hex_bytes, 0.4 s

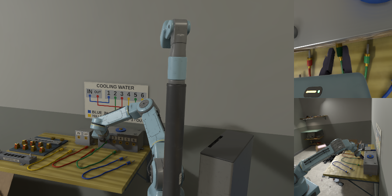R -238 576 1455, 16 77 61, 96 1 -27, 22. Base. Camera 636, 0 20 98, 100 -2 0

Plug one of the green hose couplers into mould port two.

8197FE7A2800800800A24800800800
